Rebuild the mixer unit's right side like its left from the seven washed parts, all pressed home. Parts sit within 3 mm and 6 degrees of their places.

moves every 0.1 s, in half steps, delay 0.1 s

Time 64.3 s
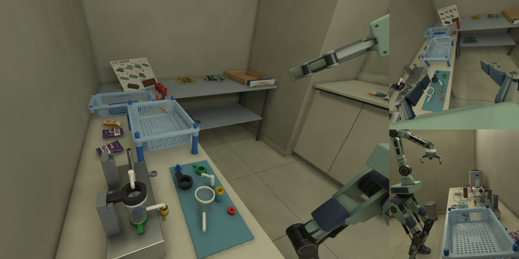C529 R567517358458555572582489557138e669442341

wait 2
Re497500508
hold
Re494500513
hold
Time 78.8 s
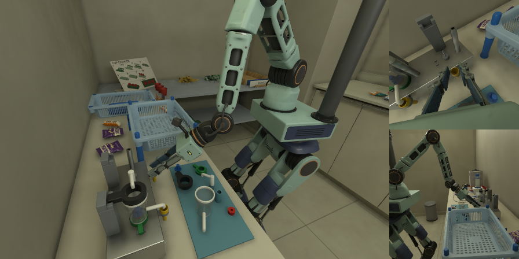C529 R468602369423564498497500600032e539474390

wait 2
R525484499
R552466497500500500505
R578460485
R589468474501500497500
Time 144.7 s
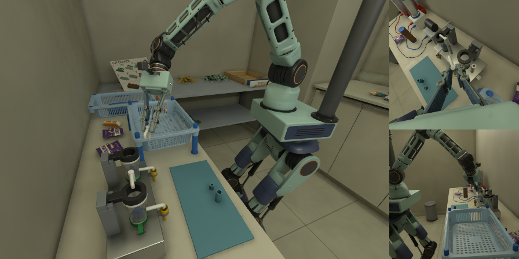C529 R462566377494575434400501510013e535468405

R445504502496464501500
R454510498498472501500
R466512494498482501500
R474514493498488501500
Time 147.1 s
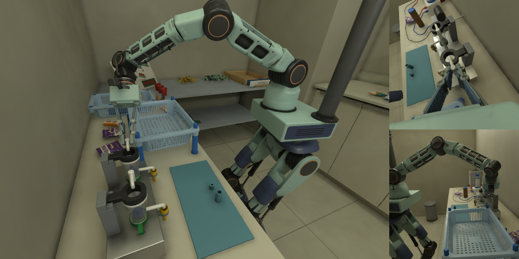C529 R446578376512574434402499481013e517491408

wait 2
R500508500
R500514500504500500500
R500518500
R500524500504500500500
R500530500504500500500
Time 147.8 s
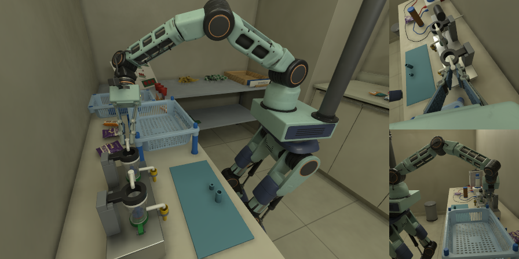C529 R446578376512575435402498480013e517491408

R500536500506500500500
R498538501
R498540501
R498542501
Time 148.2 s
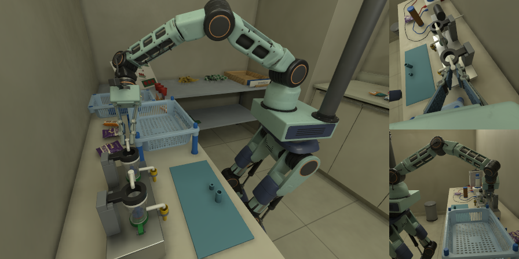C529 R446578376511575435402498480013e517492408

hold
hold
R500518500504500499500
R500496500501500497500
R500492500499500498500
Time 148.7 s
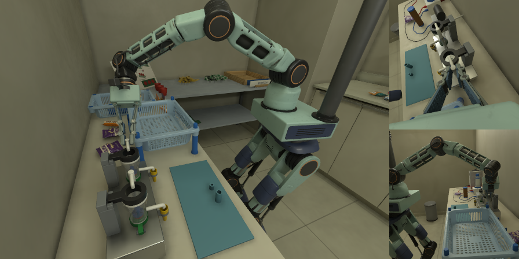C529 R446578376512575435402499480013e517491408

R500490500500500500510
R500490500500500500509
hold
hold
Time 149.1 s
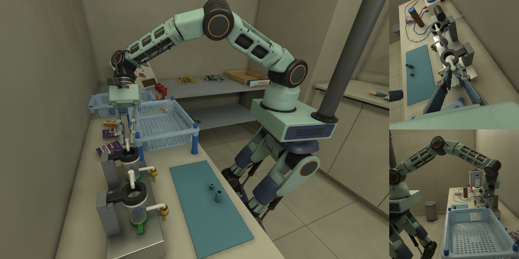C529 R446576376512575435402499481022e517490408

hold
hold
hold
R498478518
R500454539500500500540
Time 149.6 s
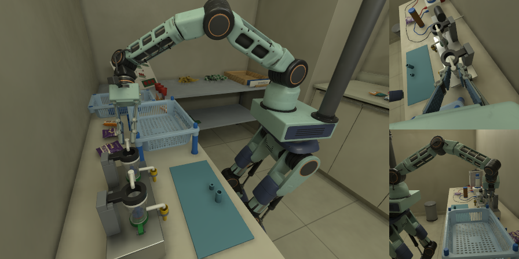C529 R446575377512575435402499481022e517490409

R512434553500500500540
R529428551500500500540
R536436542500500500540
R533450530499498498540
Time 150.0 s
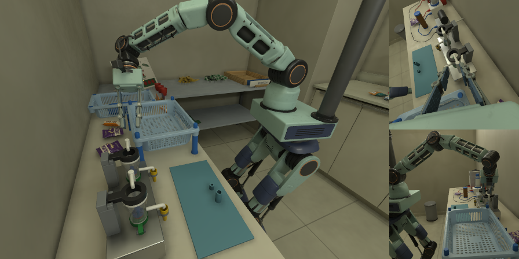C529 R451561388511575434402498481053e523479413

R523468521
R514480514
hold
R503498501500500500500
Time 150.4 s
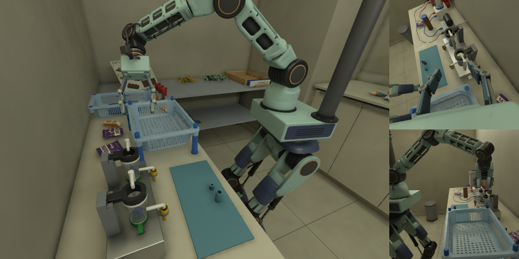C529 R454556391512574434402499480080e526475414

hold
hold
hold
hold
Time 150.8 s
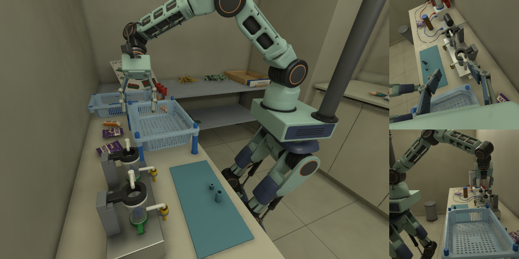C529 R455556391512574434402499481080e526475414

hold
hold
hold
hold
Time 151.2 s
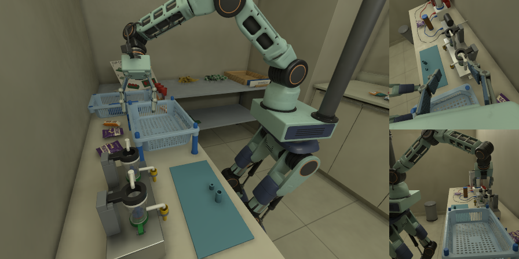C529 R454556391512574434402499481080e526475414

hold
hold
hold
hold
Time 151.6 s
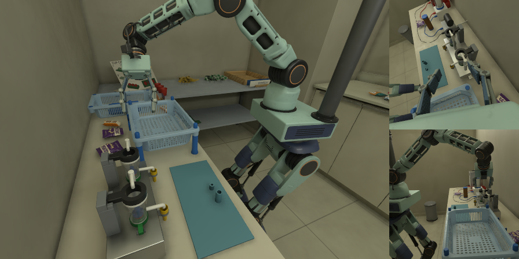C529 R454556391512574434402499481080e526475414

done
